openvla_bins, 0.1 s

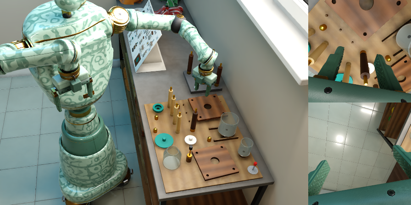R -278 -6 1169, -3 72 70, 79 -41 45, 110. L 237 -58 1645, -2 71 70, 74 49 -47, 53. Base. Camera 1314, 3 -71 -70

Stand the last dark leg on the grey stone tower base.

128 128 128 128 128 128 255 122 139 118 127 129 130 124 128 128 128
